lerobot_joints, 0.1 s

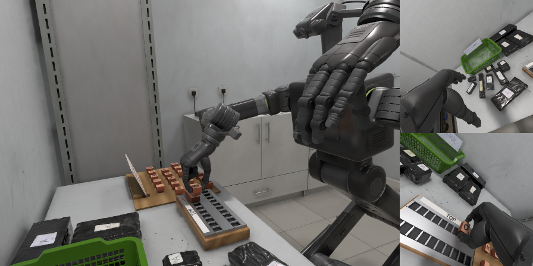R joints 87 19 -77 99 43 -92 75, 557 -13 95, 0 -1 -100, 100 -3 0, 12, tips 15 28 124, 15 66 125, 7 45 63, -10 42 56, -22 42 51. L joints 120 71 -73 97 85 -92 26, 498 399 335, 0 0 -100, -100 0 0, 96, tips 15 12 123, 21 -106 124, 4 -106 125, -13 -107 122, -28 -104 102. Torso joints 183. Base. Camera 808 664 415, -36 -91 -21, -92 38 -5
{"right_j1.pos": 86.6, "right_j2.pos": 19.2, "right_j3.pos": -76.7, "right_j4.pos": 98.9, "right_j5.pos": 42.9, "right_j6.pos": -92.2, "right_j7.pos": 74.6, "right_grip.pos": 13, "right_thumb_x.pos": 15.2, "right_thumb_y.pos": 27.9, "right_thumb_z.pos": 123.9, "right_index_x.pos": 14.9, "right_index_y.pos": 65.8, "right_index_z.pos": 125.1, "right_middle_x.pos": 6.8, "right_middle_y.pos": 44.7, "right_middle_z.pos": 62.6, "right_ring_x.pos": -10.4, "right_ring_y.pos": 41.8, "right_ring_z.pos": 56.2, "right_little_x.pos": -21.9, "right_little_y.pos": 41.8, "right_little_z.pos": 51.1, "left_j1.pos": 120.3, "left_j2.pos": 70.5, "left_j3.pos": -73.2, "left_j4.pos": 97.3, "left_j5.pos": 84.9, "left_j6.pos": -92.4, "left_j7.pos": 25.9, "left_grip.pos": 100, "left_thumb_x.pos": 15.1, "left_thumb_y.pos": 12.0, "left_thumb_z.pos": 123.1, "left_index_x.pos": 21.1, "left_index_y.pos": -105.7, "left_index_z.pos": 124.2, "left_middle_x.pos": 4.0, "left_middle_y.pos": -106.2, "left_middle_z.pos": 125.3, "left_ring_x.pos": -12.5, "left_ring_y.pos": -106.9, "left_ring_z.pos": 121.6, "left_little_x.pos": -28.1, "left_little_y.pos": -104.4, "left_little_z.pos": 102.2, "t1.pos": 183.1, "forward.pos": 0.0, "left.pos": 0.0, "turn_left.pos": 0.0}

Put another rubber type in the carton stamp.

{"right_j1.pos": 86.1, "right_j2.pos": 19.1, "right_j3.pos": -76.5, "right_j4.pos": 98.7, "right_j5.pos": 42.7, "right_j6.pos": -91.5, "right_j7.pos": 74.5, "right_grip.pos": 0, "right_thumb_x.pos": 16.1, "right_thumb_y.pos": 39.9, "right_thumb_z.pos": 120.5, "right_index_x.pos": 17.0, "right_index_y.pos": 54.6, "right_index_z.pos": 121.6, "right_middle_x.pos": 6.8, "right_middle_y.pos": 44.2, "right_middle_z.pos": 62.9, "right_ring_x.pos": -10.5, "right_ring_y.pos": 42.4, "right_ring_z.pos": 55.6, "right_little_x.pos": -21.3, "right_little_y.pos": 41.4, "right_little_z.pos": 51.3, "left_j1.pos": 120.3, "left_j2.pos": 70.5, "left_j3.pos": -73.2, "left_j4.pos": 97.4, "left_j5.pos": 84.9, "left_j6.pos": -92.4, "left_j7.pos": 26.0, "left_grip.pos": 100, "left_thumb_x.pos": 15.1, "left_thumb_y.pos": 12.0, "left_thumb_z.pos": 123.1, "left_index_x.pos": 21.1, "left_index_y.pos": -105.7, "left_index_z.pos": 124.2, "left_middle_x.pos": 4.0, "left_middle_y.pos": -106.2, "left_middle_z.pos": 125.3, "left_ring_x.pos": -12.5, "left_ring_y.pos": -106.9, "left_ring_z.pos": 121.6, "left_little_x.pos": -28.1, "left_little_y.pos": -104.4, "left_little_z.pos": 102.2, "t1.pos": 183.1, "forward.pos": -0.1, "left.pos": -0.1, "turn_left.pos": 0.0}
